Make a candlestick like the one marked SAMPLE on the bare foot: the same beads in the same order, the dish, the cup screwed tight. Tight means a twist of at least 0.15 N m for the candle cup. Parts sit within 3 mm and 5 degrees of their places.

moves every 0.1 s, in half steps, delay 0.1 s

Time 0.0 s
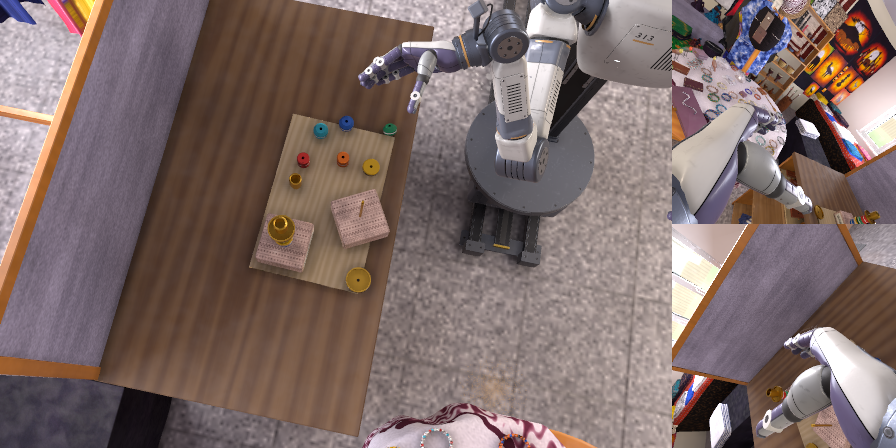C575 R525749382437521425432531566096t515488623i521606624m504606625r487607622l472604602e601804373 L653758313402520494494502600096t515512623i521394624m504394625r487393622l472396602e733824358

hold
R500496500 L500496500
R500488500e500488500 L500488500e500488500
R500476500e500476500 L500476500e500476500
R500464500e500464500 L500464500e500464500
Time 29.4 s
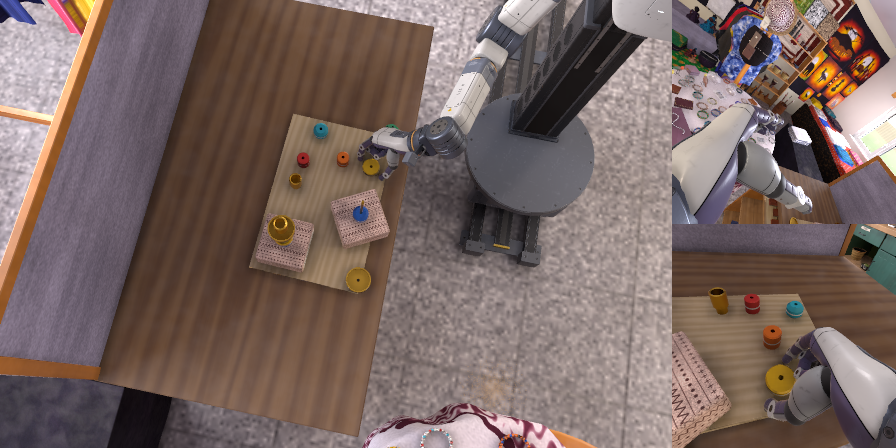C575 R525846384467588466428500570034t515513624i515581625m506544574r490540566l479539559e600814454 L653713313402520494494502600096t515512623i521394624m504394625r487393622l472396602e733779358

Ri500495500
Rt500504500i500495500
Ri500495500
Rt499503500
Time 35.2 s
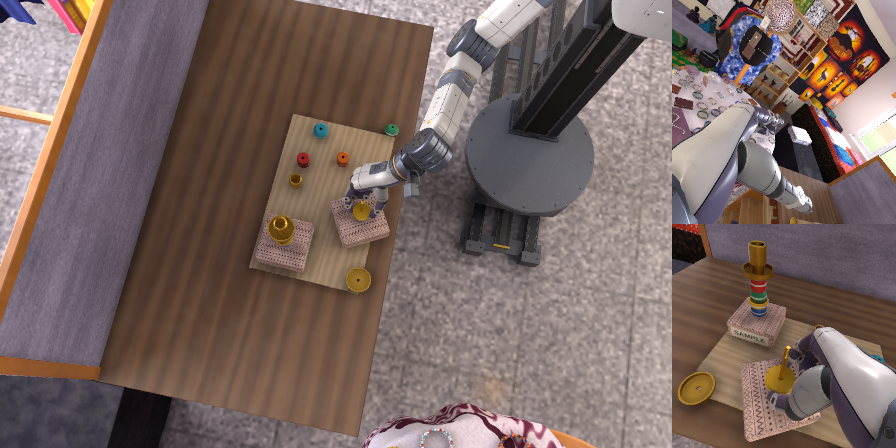C575 R517827350488588454403500526020t516523624i515571625m506545563r490543556l478542551e581806440 L653714313402520494494502600096t515512623i521394624m504394625r487393622l472396602e733779358

R503498503t500498500i500502500
R504498508t500496500i500503500
R510490527496498501500t499491500i500508500m500499502r500499502l500499501
R517482546493496502500i500509500m500499506r500498503
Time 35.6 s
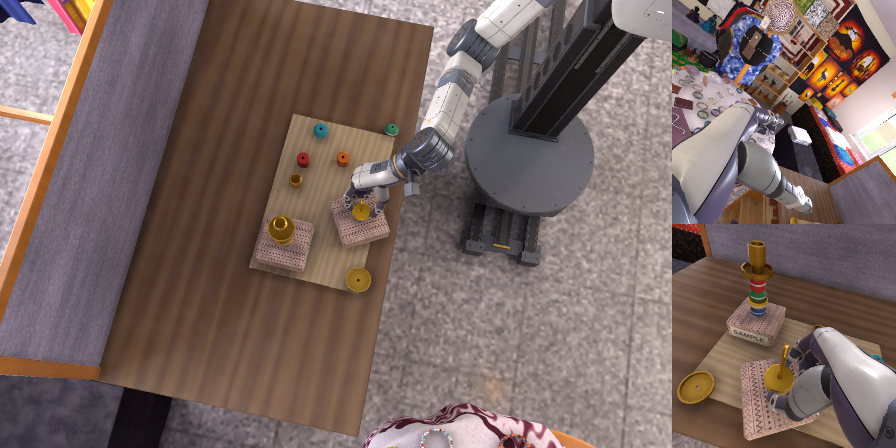C575 R518827351488588454403500526023t516521624i515574625m506545563r490543556l478542551e581806440 L653714313402520494494502600096t515512623i521394624m504394625r487393622l472396602e733779358

R526486577491494501500i500506500m500498507r500498507l501498505
R531494598489490500500m500499507r500500505l501499503e526510619
R533506611487488502500i500499500m500500505r500499503e537502640
R532516613487488502500m500501504r500500502l500500502e547492642
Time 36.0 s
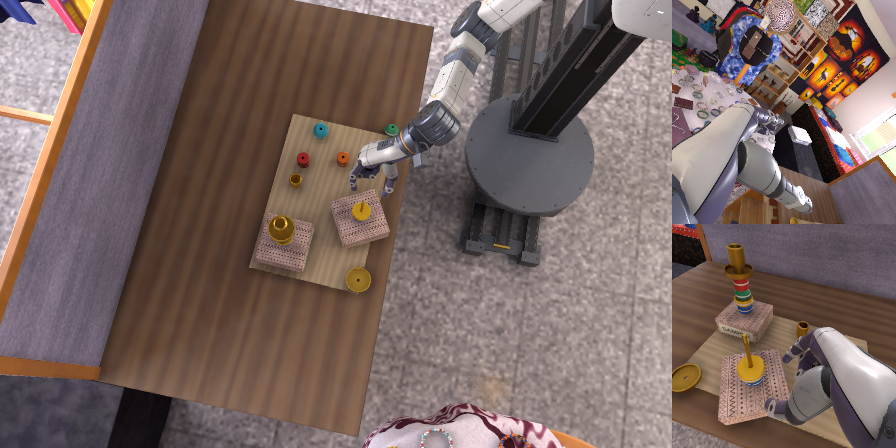C575 R523824367490585448402501520034t515513624i515582626m506542571r490541562l479540555e587809464 L653714313402520494494502600096t515512623i521394624m504394625r487393622l472396602e733779358

R533528611487490502500r500500502e559482638
R531534611487490502500r500500502e565472635
R528538607487490502500r500500502l500500502e566460625
R526542607487490500500
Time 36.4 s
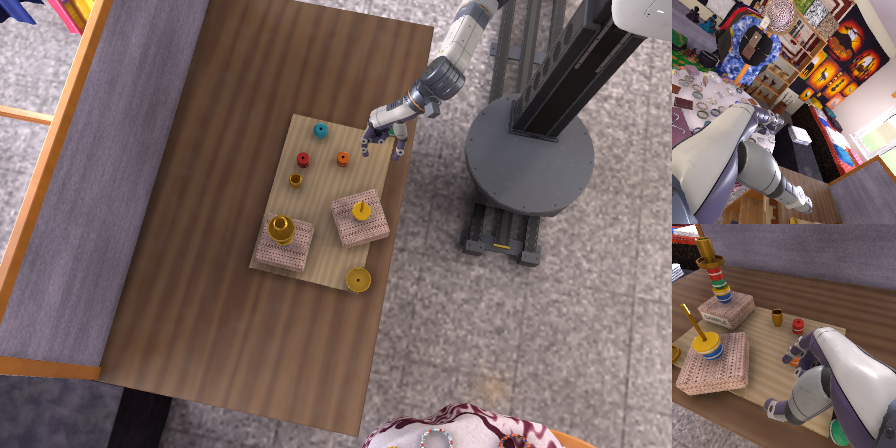C575 R530829390493579439401501513034t515513624i515581626m506543574r490541564l478539557e599803492 L653714313402520494494502600096t515512623i521394624m504394625r487393622l472396602e733779359

R525546602487490500500r500499501
R524546595487490502500r500499501l501500501
R518542574489492502500
R512532549491494501500
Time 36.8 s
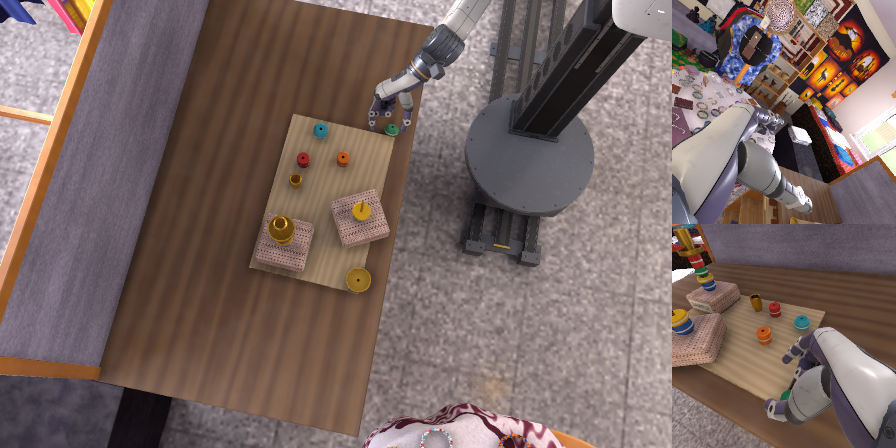C575 R535837408496574433400501507034t515513624i515581626m506544574r490540566l478539559e609795506 L653713313402520494494502600096t515512623i521394624m504394625r487393622l472396602e733779359

R505518521
hold
hold
R500500500
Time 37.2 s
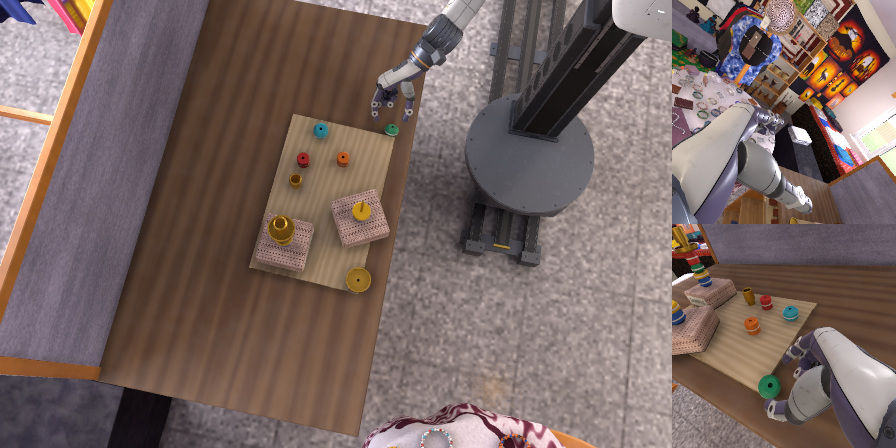C575 R536841414498571430400501504034t515513624i515581626m506544574r490540566l479539559e612791511 L653714313402520494494502600096t515512623i521394624m504394625r487393622l472396602e733779359

hold
R503502499501502503500t500503500i500498500
R504506495501506504500t501510499i501491499m500500498r500500498l500500499
R505510491500510506500t500503500i500497500m499500500r500500499l500500501
R504512489501512509500t500511499i501489499m500500498r500500498l500500499
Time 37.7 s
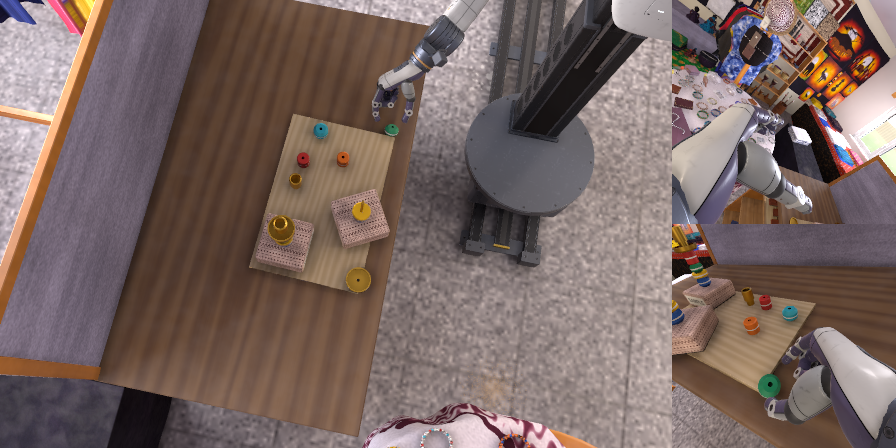C575 R537842414496572430400499506030t515516624i515578625m506544574r490540566l479539559e615793509 L653713313402520494494502600096t515512623i521394624m504394625r487393622l472396602e733779359

R507514487500512511500t500498501i500501501m500500501r500500501l500500501e551534457
R507514487500512511500i500502500e546530459
R505514487500510506500e534524463
R502514484501506504500t500498500e520520469
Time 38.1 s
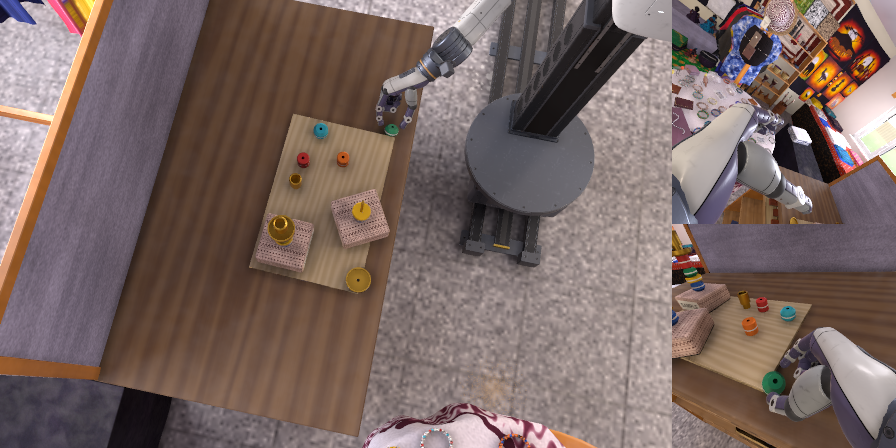C575 R538845411484571432401492515026t515518625i515575626m506543574r490540566l479539559e626801499 L653714313402520494494502600096t515512623i521394624m504394625r487393622l472396602e733779358

R498512487e507512479
R498508493e501506490
Re501500498
hold
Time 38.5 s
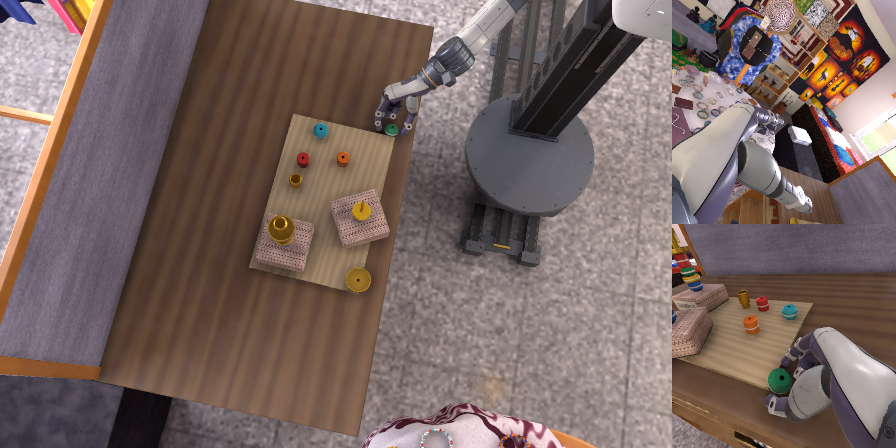C575 R537847409482571432402491516028t515517624i515577625m506544574r490540566l479539560e627802497 L653714313402520494494502600096t515512623i521394624m504394625r487393622l472396602e733779359

hold
Rt500506500i500495500
hold
hold
Rt500504500i500496500
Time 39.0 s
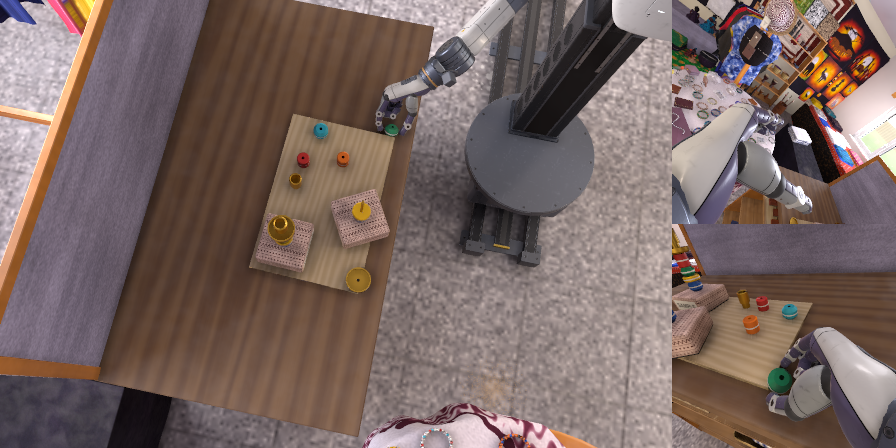C575 R537847409482571432402491516021t516522624i515572625m506544574r490540566l479539560e627802497 L653714313402520494494502600096t515512623i521394624m504394625r487393622l472396602e733779359

Rt499504500i499496500
Rt499504500i499496500
Rt499500500i500495500
Rt501505499i501495499
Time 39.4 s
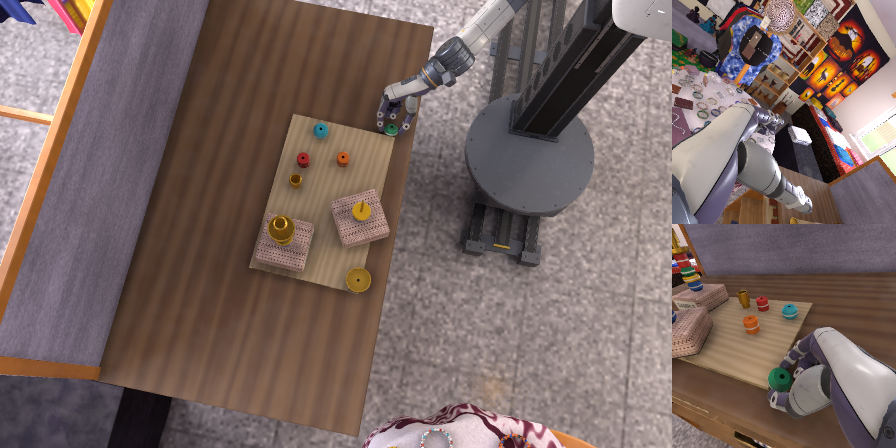C575 R537847409482571432402491516017t515525625i515570626m506543574r490540566l479539560e627802497 L653714313402520494494502600096t515512623i521394624m504394625r487393622l472396602e733779359

Rt501513497i502488497m500500498r500500498l500500498
Rt502522494i503481494m500500497r500500497l501500497
Rt502522494i503481494m500500497
Rt503522493i503479493m500500497r500500497l501501497
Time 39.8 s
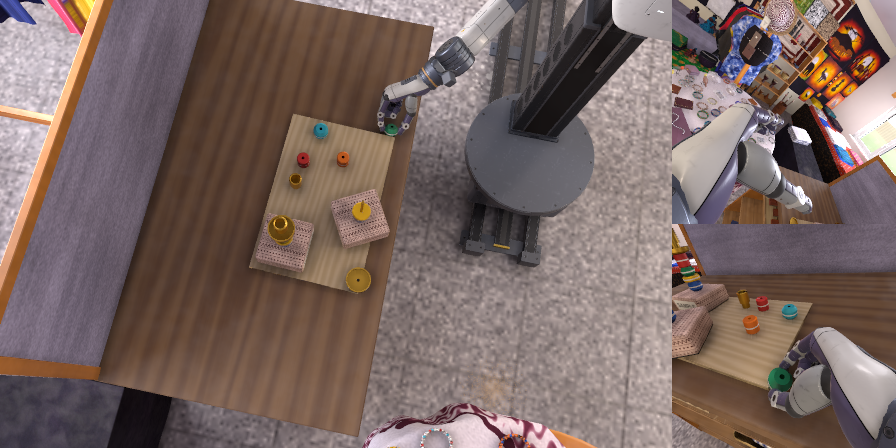C575 R537847409482571432402491516014t515526624i516568625m506544572r490540564l479539557e627802497 L653714313402520494494502600096t515512623i521394624m504394625r487393622l472396602e733779359

Rm500500497r500500497
Rm500500497l500500498
Rm500500497r500500497l500500498
hold
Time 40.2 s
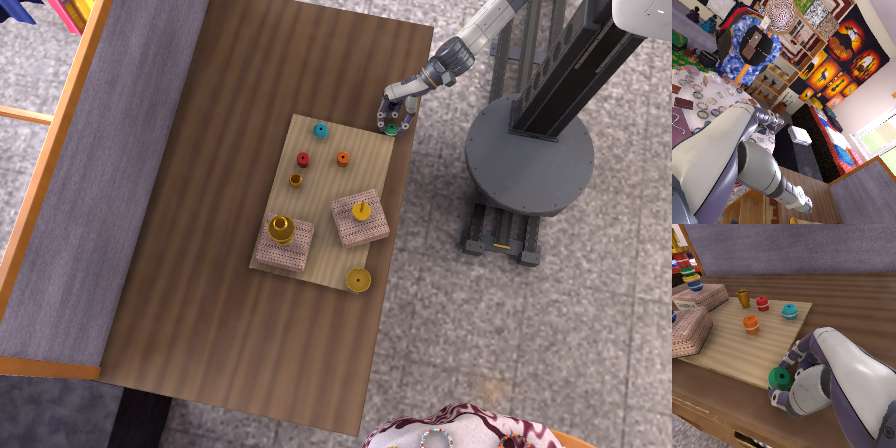C575 R537847409482571432402491516013t515527624i516568625m506544568r490540560l479540554e627802497 L653714313402520494494502600096t515512623i521394624m504394625r487393622l472396602e733779359

R499488496502500501500m500500497r500501497l500501498
R498466489504498499500e474494514
R494438475510494497500e436486526
R491418459516490497500m500501498r500501499l500501498e403486523
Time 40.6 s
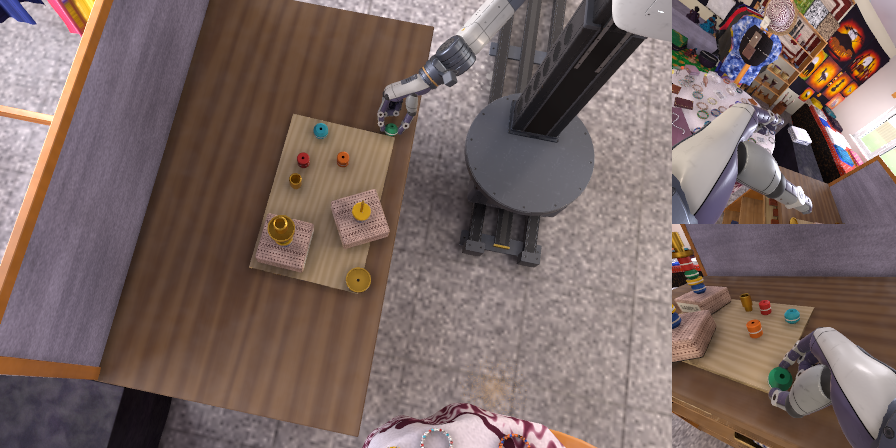C575 R537840407483573434401491514013t515527624i516568625m506544565r490541558l479541552e622801499 L653714313402520494494502600096t515512623i521394624m504394625r487393622l472396602e733779359

R487408442518488496500
R482410430518486496500
R476412419518486496500t504521494r499501499
R471422413520486497500e365498427
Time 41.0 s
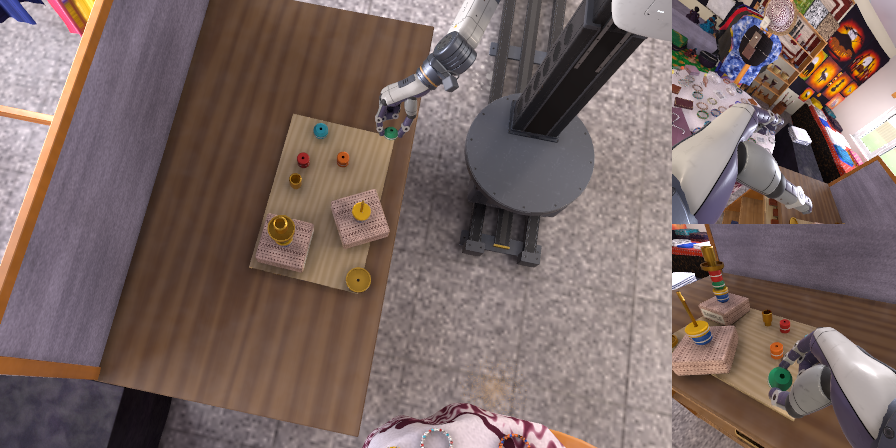C575 R534823394491582443400492504014t515527624i516568625m506545563r490542557l478542551e598801495 L653713313402520494494502600096t515512623i521394624m504394625r487393622l472396602e733779358

R469430408520486497500e366492410
R466438403520486497500e373484398
R464448403518488496500e389476389
R462452397518488496500
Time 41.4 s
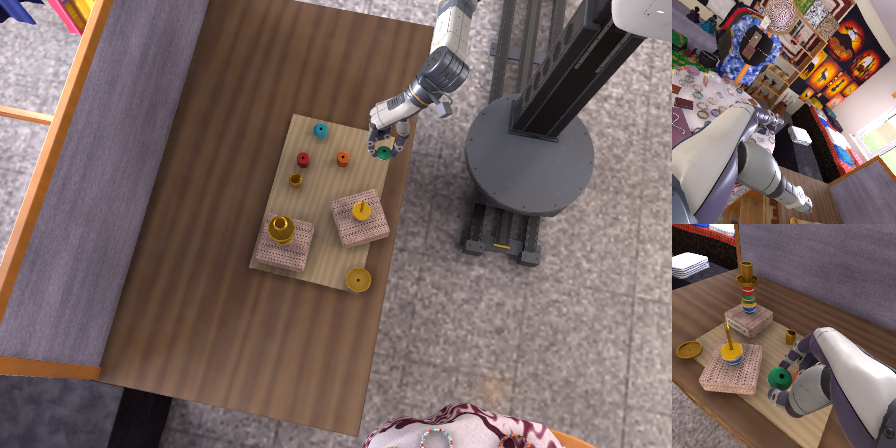C575 R527810375498589454400495494014t516527624i516568625m506545563r490542556l478542551e572798475 L653714313402520494494502600096t515512623i521394624m504394625r487393622l472396602e733779358

R462460397518486496500
R461470399518486498500
R465480413515490499500
R474490436511494498500
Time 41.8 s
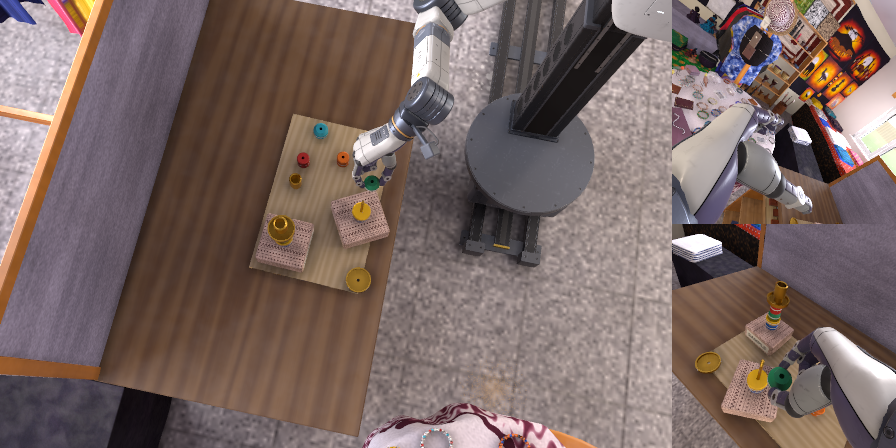C575 R520804357503594465401498485014t516527624i516568625m506545563r490542556l478542551e560792457 L653714313402520494494502600096t515512623i521394624m504394625r487393622l472396602e733779358

R486498461507496498500
R495500485
R499500497
hold
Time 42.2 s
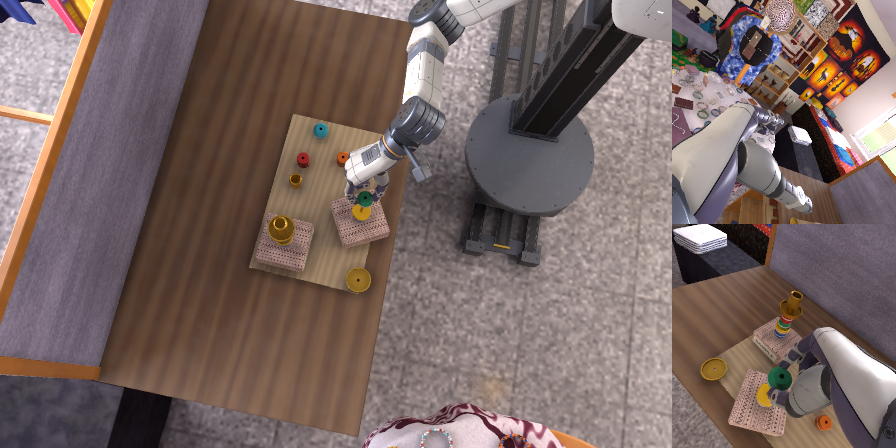C575 R517804350505595469401500483014t516527624i516568625m506545563r490542556l478542551e557789445 L653714313402520494494502600096t515512623i521394624m504394625r487393622l472396602e733779358

hold
hold
hold
R500502500
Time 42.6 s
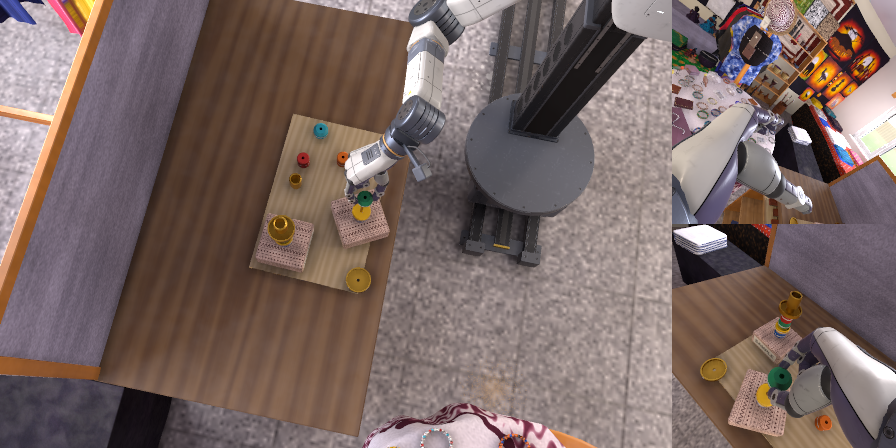C575 R517804350505595469401499483014t516527624i516568625m506545563r490542556l478542551e557789446 L653714313402520494494502600096t515512623i521394624m504394625r487393622l472396602e733779358

R500506500
R500510500
R501510498
R501510498
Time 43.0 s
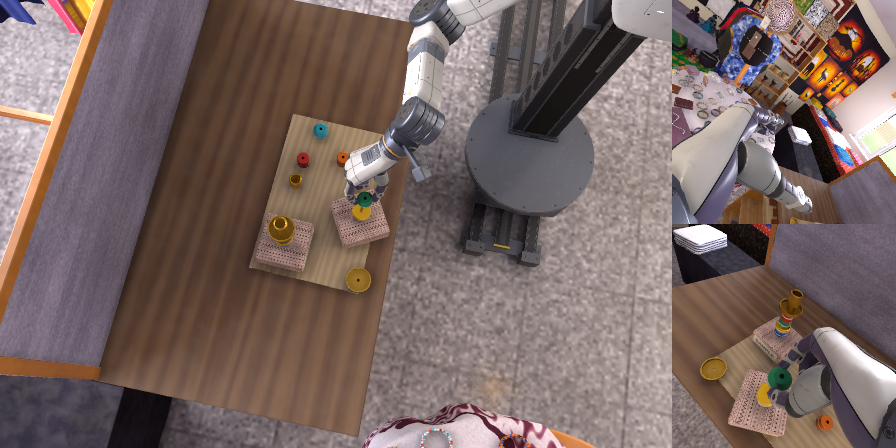C575 R517805350505595469401499483014t516527624i516568625m506545563r490542556l478542551e557789446 L653714313402520494494502600096t515512623i521394624m504394625r487393622l472396602e733779358

R500512500
R500514500
R498500499
R499500497
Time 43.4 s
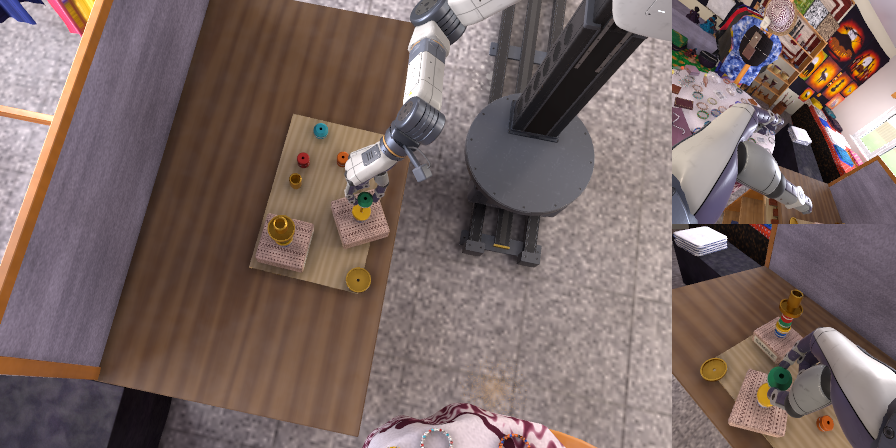C575 R518805350504595468401499483014t517527624i516567625m506545563r490542556l478542551e558790446 L653713313402520494494502600096t515512623i521394624m504394625r487393622l472396602e733779359

R499502497500500500500
hold
hold
hold
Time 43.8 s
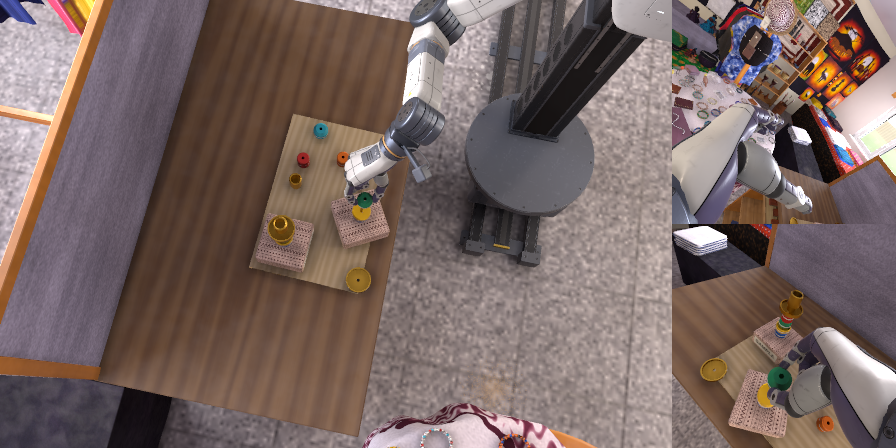C575 R517805350504595468401499483014t517526624i516567625m506545563r490542556l478542551e557790446 L653713313402520494494502600096t515512623i521394624m504394625r487393622l472396602e733779358

R500492506
R500486513500498500500
R496486522
R494492528
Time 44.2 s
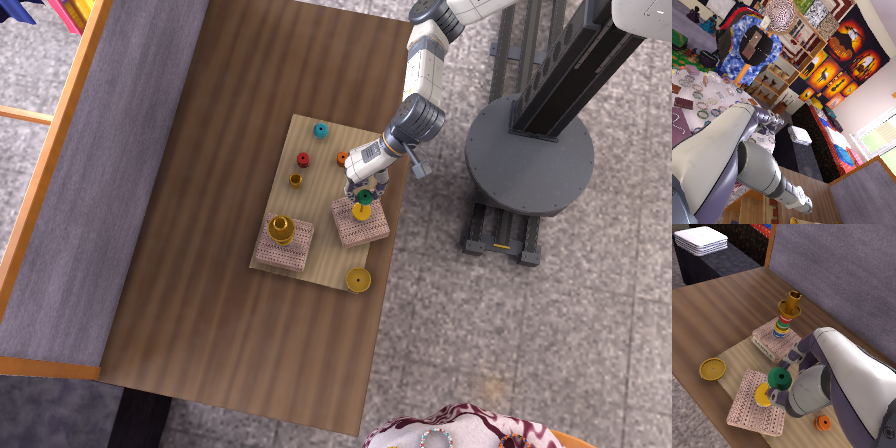C575 R517803352504595469402499482014t517526624i516567625m506545563r490542556l478542551e557789448 L653714313402520494494502600096t515512623i521394624m504394625r487393622l472396602e733779358

R494496530
R496500524
R497500514
R501500504
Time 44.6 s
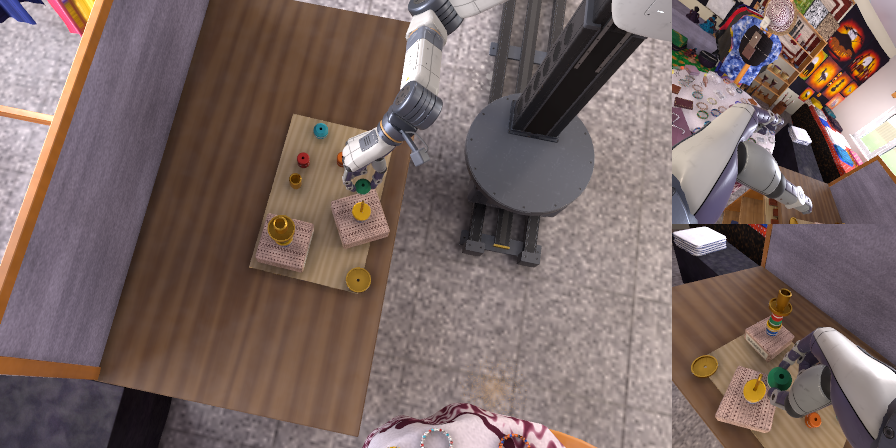C575 R516803357504595468402499482014t517526624i516567625m506545563r490542556l478542551e557789452 L653713313402520494494502600096t515512623i521394624m504394625r487393622l472396602e733779358

hold
hold
hold
R502502484
R503504467
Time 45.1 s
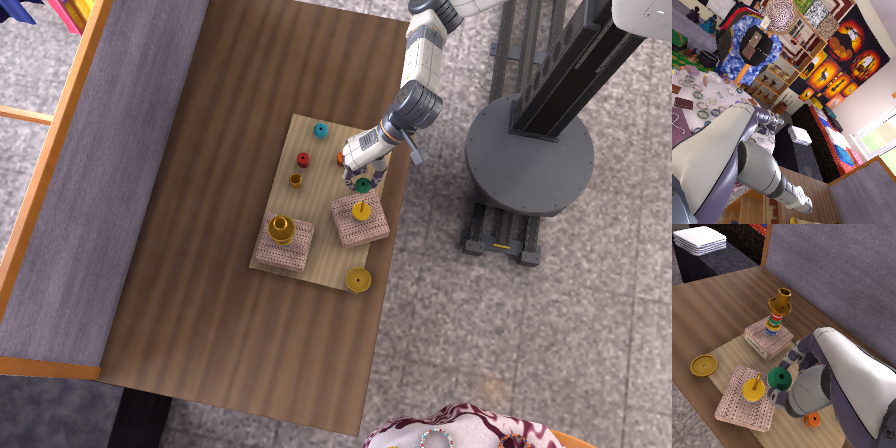C575 R516803357504595469402499482014t517526624i516567625m506545563r490542556l478542551e557789452 L653714313402520494494502600096t515512623i521394624m504394625r487393622l472396602e733779358

R503506461
R502506469
R502504484
R501502496
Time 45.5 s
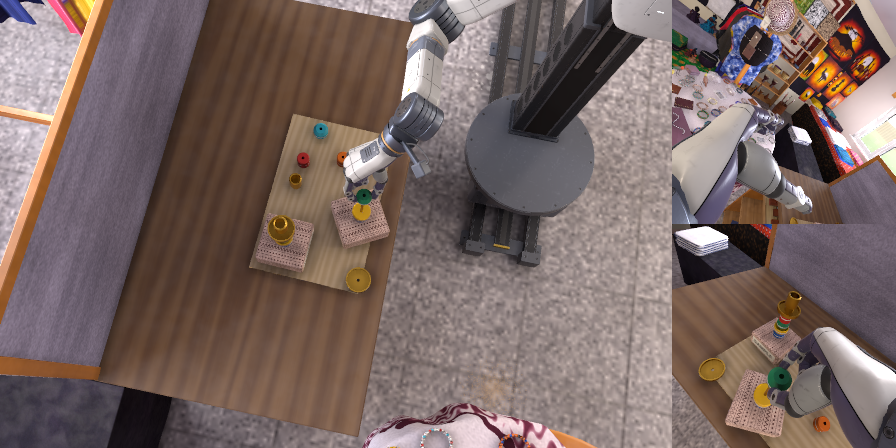C575 R517804351505595469402499482014t517526624i516567625m506545563r490542556l478542551e557789446 L653714313402520494494502600096t515512623i521394624m504394625r487393622l472396602e733779358

hold
hold
hold
R501502498
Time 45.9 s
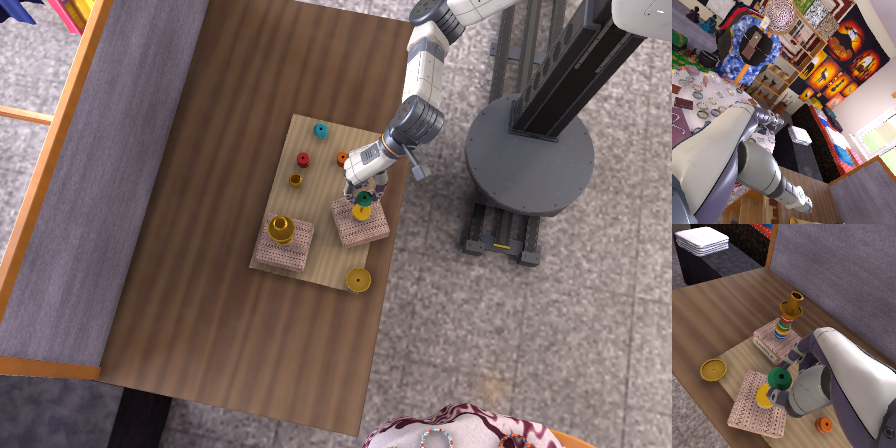C575 R517804350505595468402499482014t517526624i516567625m506545563r490542556l478542551e557789446 L653713313402520494494502600096t515512623i521394624m504394625r487393622l472396602e733779358

R500506500
R500508500
R499508502
R500508500
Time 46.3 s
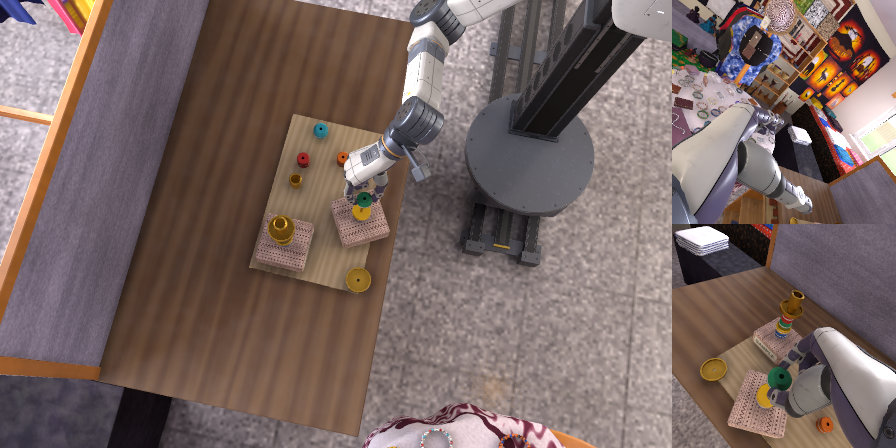C575 R517805350505595468402499482014t517526624i516567625m506545563r490542556l478542551e558790446 L653714313402520494494502600096t515512623i521394624m504394625r487393622l472396602e733779358

R500510500
hold
hold
R502500501
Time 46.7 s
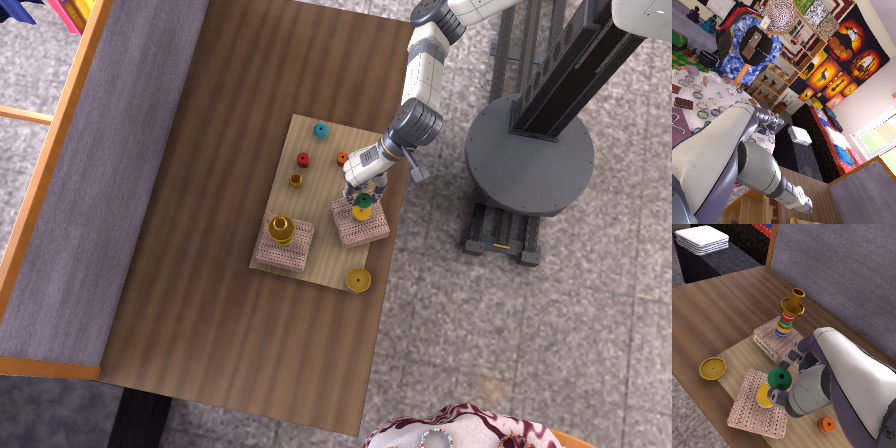C575 R517807350505595469402499482014t517526624i516567625m506545563r490542556l478542551e558790446 L653714313402520494494502600096t515512623i521394624m504394625r487393622l472396602e733779358

hold
hold
R502524501
R502550501
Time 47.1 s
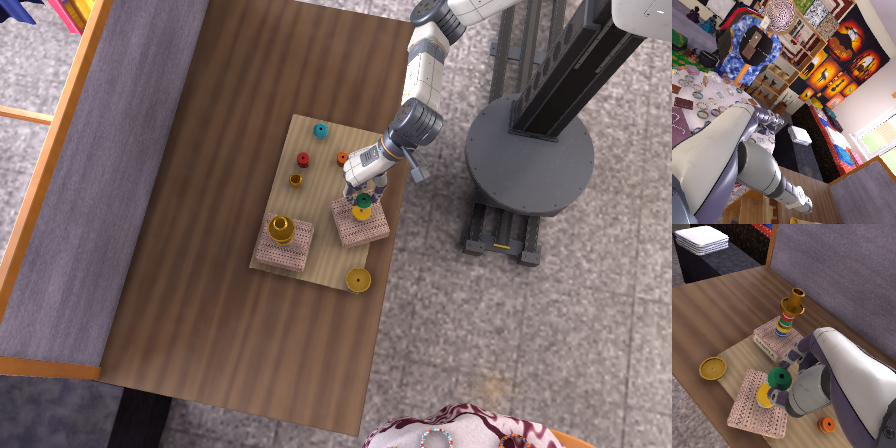C575 R517807350504595468402499482014t517526624i516567625m506545563r490542556l478542551e558791447 L653714313402520494494502600096t515512623i521394624m504394625r487393622l472396602e733779358

R502570501e514516514
R501568498
R500554500
R502534501
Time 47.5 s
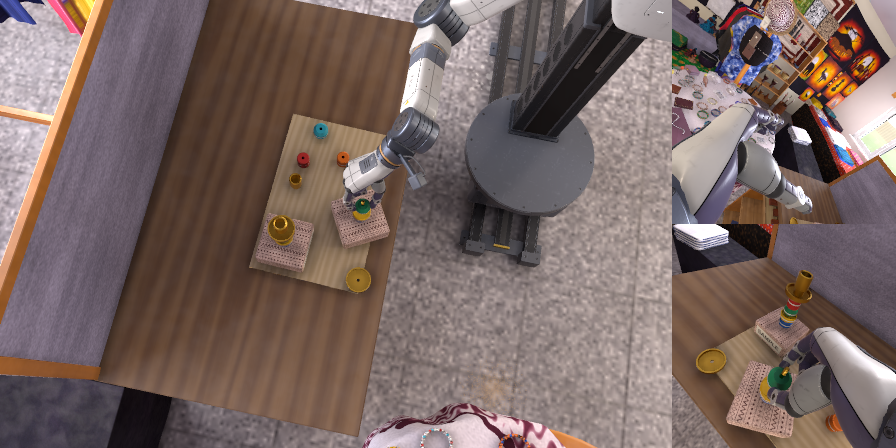C575 R517818350505595469402499482014t517527624i516568625m506545563r490542556l478542551e561793448 L653714313402520494494502600096t515512623i521394624m504394625r487393622l472396602e733779358

hold
hold
hold
Rt501511497i501489497
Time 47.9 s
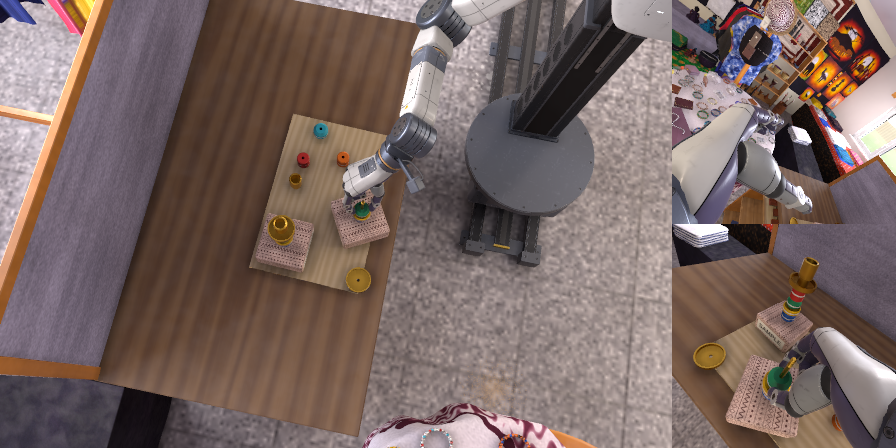C575 R517822350504595468402499482014t517527624i516568625m506545563r490542556l478542551e562794449 L653714313402520494494502600096t515512623i521394624m504394625r487393622l472396602e733779358

R501500503t500501500i500499500
R501498504t500498500i500502500
R497498508t500495500i500503500
R490494522498502499500t500488500i500510500m500499503r500499502l500499501
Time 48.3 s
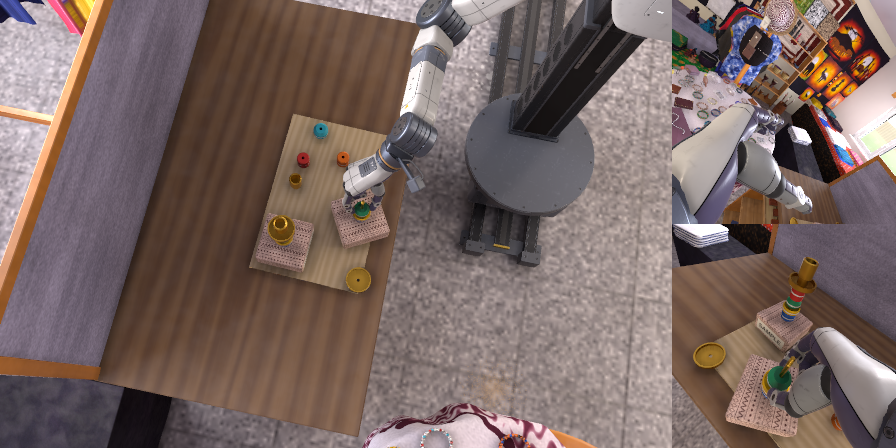C575 R517822351505595468402499482017t517525624i516571625m506545563r490542556l478542551e562794449 L653714313402520494494502600096t515512623i521394624m504394625r487393622l472396602e733779358

R482490540494502498500t499489500i500511500m500500506r501497503l501497503
R467490563492502497500i499506500m500499507r500499506l501498505
R456496578490502499500t499498500m500500506r500500504
R445502584488504498500m500500505r500499503l500500502
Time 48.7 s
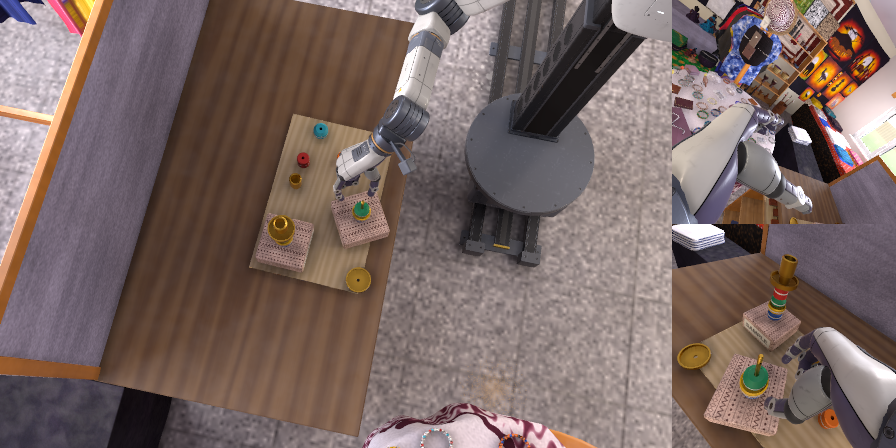C575 R512821360505594465401499484032t516514624i515580625m506544570r490540561l479539555e561794457 L653714313402520494494502600096t515512623i521394624m504394625r487393622l472396602e733779358

R440508585488504498500r500500502l500500503
R436516584490504499500m500500502r500500502e506486566
R436524579490504499500r500500502l500500503
R433530576488504498500r500500502
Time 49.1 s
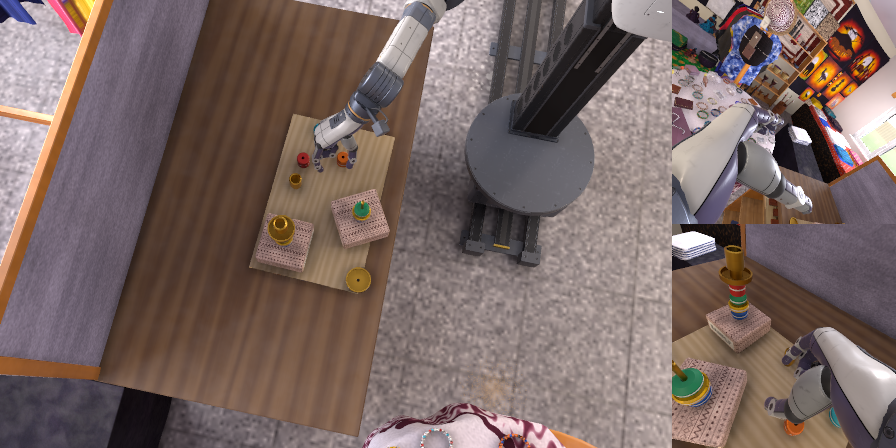C575 R499823379505590456401499486032t515514625i515579625m506544574r490540564l478539558e563791475 L653713313402520494494502600096t515512623i521394624m504394625r487393622l472396602e733779358

R432538572488504498500r500500502
R436546560490504499500
R444552546490504499500
R459548526492504499500
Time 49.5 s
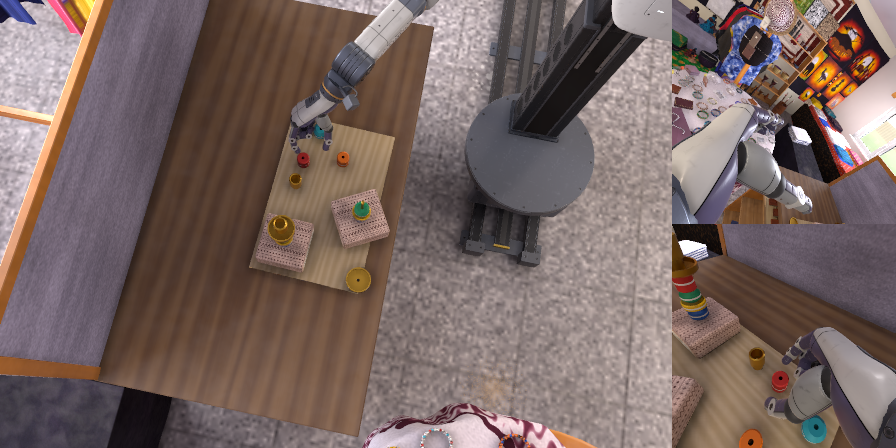C575 R486832391506586449401500489032t515514625i515579625m506544574r490540566l478539559e564790479 L653713313402520494494502600096t515512623i521394624m504394625r487393622l472396602e733779359

R478536509
R492520499498502499500
R499508497
hold
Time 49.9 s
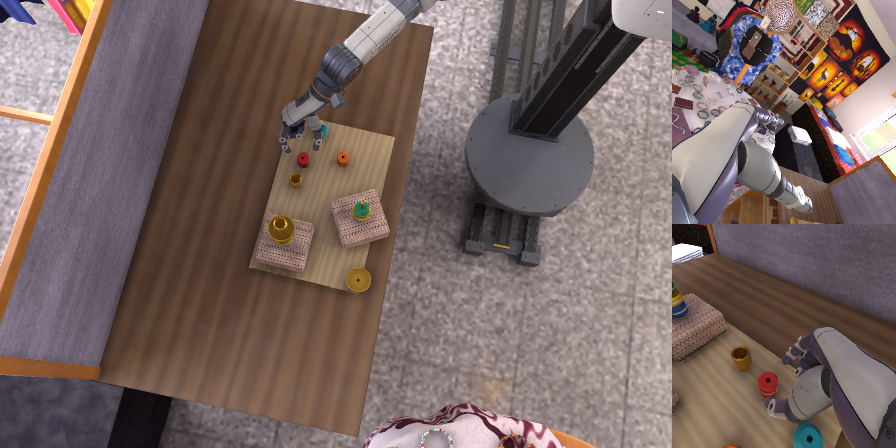C575 R482837392505585447400500490032t515514625i515579625m506544574r490540566l478539559e564790478 L653714313402520494494502600096t515512623i521394624m504394625r487393622l472396602e733779358

hold
hold
R501516490t500502500i500498500
R503532480t500509499i501491499m500500499r500500499l501500499
R502536477t500502500i500498500m500500501r500501500l501500500
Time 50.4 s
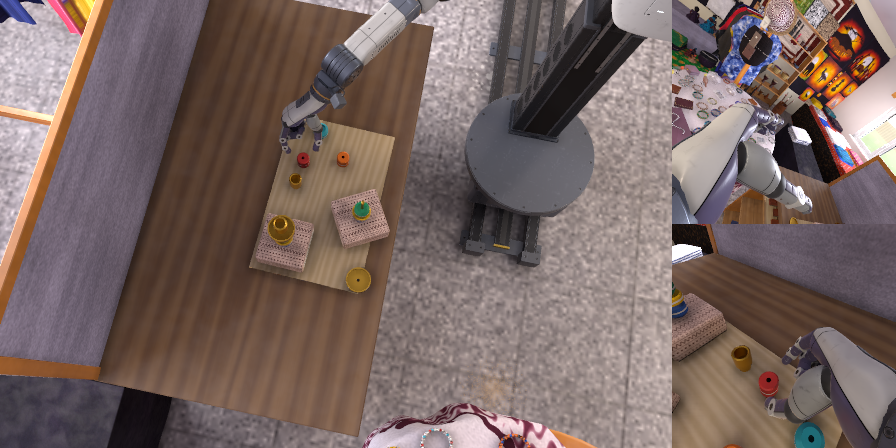C575 R483839391506585447400500490030t515515625i515578625m506544574r490540566l478539559e565792475 L653713313402520494494502600096t515512623i521394624m504394625r487393622l472396602e733779358

R500528481t500510499i501491499m500500499r500501499l500500499
R500516489t500499500i500501500m500500501r500500501l500500501
R501506496t500507499i500493499m500500499r500500499l500500499
Rt499497501i499503501m500500501r500500501l500500501
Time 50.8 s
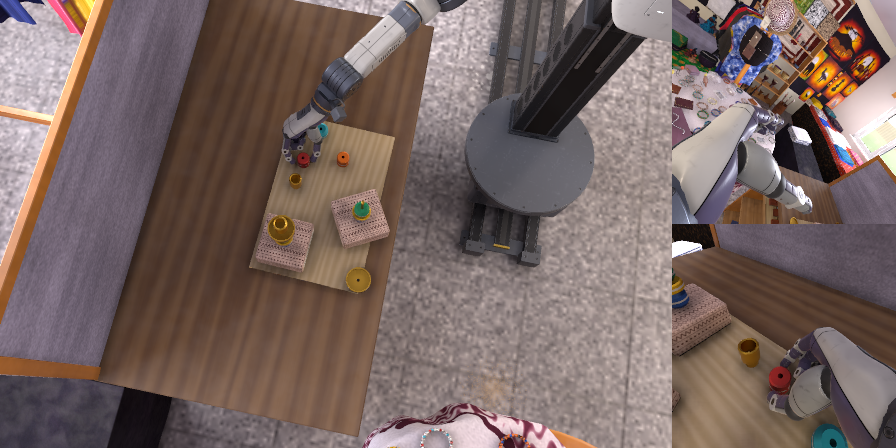C575 R483844387505585447400500490021t515522624i516572625m506544574r490540566l479539559e565793472 L653714313402520494494502600096t515512623i521394624m504394625r487393622l472396602e733779358

hold
hold
Rt500506500i500495500
hold
